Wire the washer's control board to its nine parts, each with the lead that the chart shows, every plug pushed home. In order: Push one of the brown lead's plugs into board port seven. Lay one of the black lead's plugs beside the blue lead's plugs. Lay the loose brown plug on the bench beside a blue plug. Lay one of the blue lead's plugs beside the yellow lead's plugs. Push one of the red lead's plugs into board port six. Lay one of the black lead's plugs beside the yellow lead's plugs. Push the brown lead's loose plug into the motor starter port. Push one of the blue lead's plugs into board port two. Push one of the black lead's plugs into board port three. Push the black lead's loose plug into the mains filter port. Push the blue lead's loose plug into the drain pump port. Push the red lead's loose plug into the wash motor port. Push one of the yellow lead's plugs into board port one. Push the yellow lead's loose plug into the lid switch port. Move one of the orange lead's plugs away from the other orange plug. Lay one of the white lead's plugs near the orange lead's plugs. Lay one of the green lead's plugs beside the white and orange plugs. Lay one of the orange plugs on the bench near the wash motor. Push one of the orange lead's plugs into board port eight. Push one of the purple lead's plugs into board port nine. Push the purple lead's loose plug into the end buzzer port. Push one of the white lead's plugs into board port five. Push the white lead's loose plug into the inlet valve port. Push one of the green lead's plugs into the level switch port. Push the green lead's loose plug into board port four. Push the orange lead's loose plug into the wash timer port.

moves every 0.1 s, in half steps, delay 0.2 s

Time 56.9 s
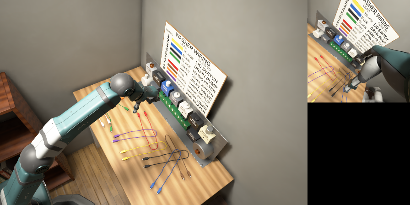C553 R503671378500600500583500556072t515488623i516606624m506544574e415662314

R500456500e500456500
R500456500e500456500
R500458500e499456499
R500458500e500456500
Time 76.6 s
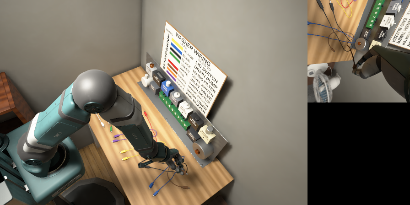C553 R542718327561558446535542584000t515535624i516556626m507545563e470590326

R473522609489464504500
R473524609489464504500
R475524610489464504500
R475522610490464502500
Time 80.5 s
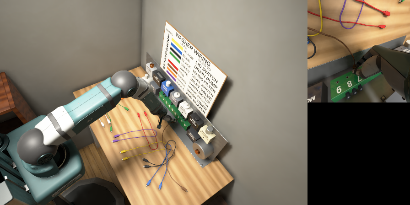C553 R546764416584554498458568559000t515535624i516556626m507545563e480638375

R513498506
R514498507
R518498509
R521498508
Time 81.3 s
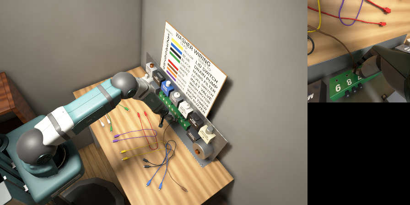C553 R549764418584554497457569559000t516535624i516556626m507545563e481640375

R516498503503502499500
hold
hold
R508500502
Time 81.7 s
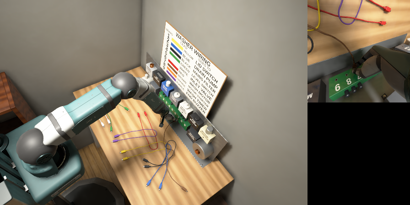C553 R549764418584554497458568559000t517536624i516556626m507545563e481640375

R503500499500500500500t502518493i504480492
R503500499t501506498i501493498
R502500501t501499500i500501500
Rt501497500i500503500
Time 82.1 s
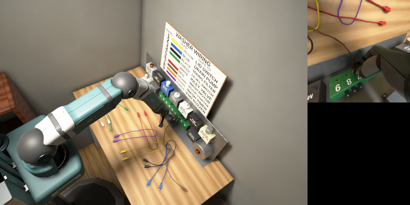C553 R548764418584555497457568559000t516535624i516556626m507545563e481640375

Rt501496500i500505500
Rt500493500i499508499m500498503
Rt499496500m500499503
Ri499503499m500499507
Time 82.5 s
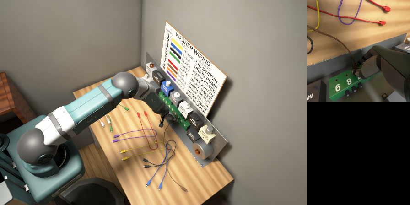C553 R549764418584555497458568560007t516531624i516561626m507545563e481640375

R496498498t499501500m500500505
R483490494i500499500
R469480490500498500500m500500502
R458472485m499500502
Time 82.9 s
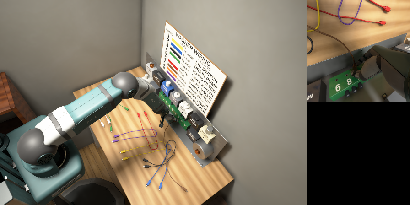C553 R549764418584555497458568560011t516528624i515565625m507543570e481640375

R455466479500498500500m499500502
R449452467m500500502
R446440455m500500502
R452438438504508500500m500500502
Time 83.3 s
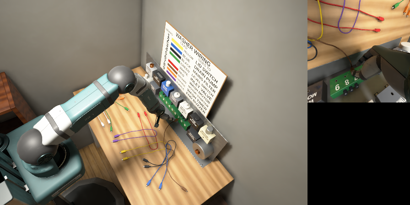C553 R539757414584555499457568559010t515529624i515565625m506543572e477627373

R465444424509518500500t500497500i500503500
R492464410515532501500
R515480401521542499500t500497500
R529492396525548498500
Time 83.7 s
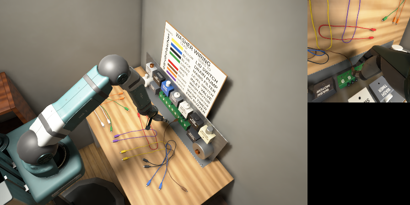C553 R530745401584554494462565566012t515528624i515566625m506543574e474612366

R533496396528550498500
R534498394529550496500
R534500394529550496500
R534498394529550496500
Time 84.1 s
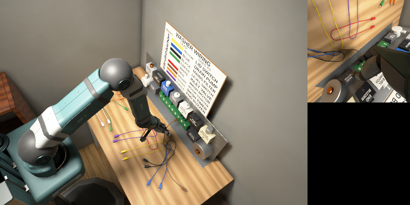C553 R534743382580556478486553583015t515526624i515568625m506543574e478611359

R537498394529550494500
R535498393528548491500
R535500393529548489500
R534502394529548489500
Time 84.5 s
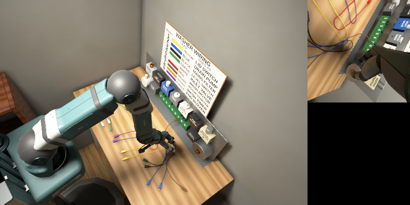C553 R541743360571560463520534592015t515526624i515568625m506543574e484612347

R533508396529546489500
R529522405526540488500
R525536419523534489500
R515544450514520493500
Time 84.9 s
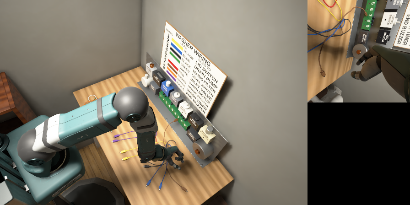C553 R548744338560565454552512585015t515526624i515568625m506543574e490616335

R506540478
R501524494
R499508497498500499500
R498500499500500500500
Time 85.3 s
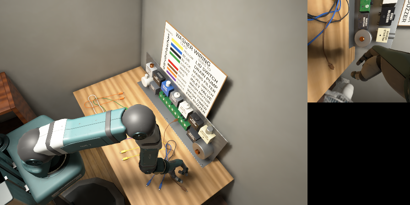C553 R551753327556567452566500576015t515526624i515568625m506543574e496627328

R500500500
hold
hold
hold
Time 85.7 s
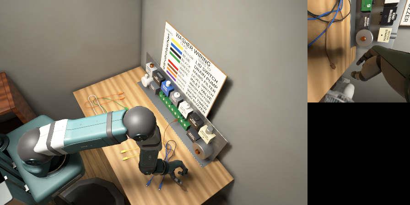C553 R551753327556567451566500575015t515526624i515568625m506543574e496627328

R482490509500498500500
R462478520500494500500
R441464532500492500500
R425456538500490500500
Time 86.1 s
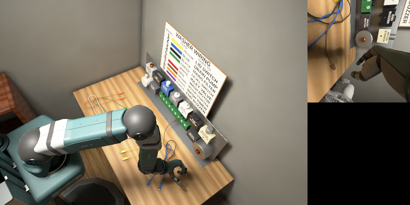C553 R549752328556567452565500576015t515526624i515568625m506543574e495626328

R415454544500486500500
R413458548500484500500
R412466551500482500500
R412474556501480498500
